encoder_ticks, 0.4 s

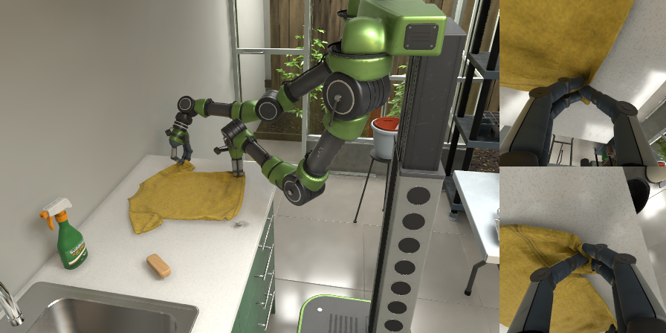R joints 4 46 46 38 -77 108, 756 -202 175, 1 0 -100, -44 -90 -1, 0, tips 0 -2 141, 12 6 144, -12 7 145. L joints -37 20 88 25 -73 145, 504 -163 168, 1 -5 -100, 30 -95 5, 0, tips 0 5 141, 12 -6 144, -12 -6 144. Torso joints 685. Base. Camera 104 1168 994, 22 -84 -50, -97 -23 -5
2092,2573,2570,2477,1172,3275,0,0,-2,141,12,6,144,-12,7,145,1624,2274,3051,2331,1222,3695,0,0,5,141,12,-6,144,-12,-6,144,685,0,0,2048

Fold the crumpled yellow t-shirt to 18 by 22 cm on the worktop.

2066,2549,2665,2461,1145,3336,0,0,18,128,12,-13,134,-12,-14,134,1655,2243,3112,2398,1216,3657,0,0,-17,128,12,12,134,-12,12,134,685,0,0,2048
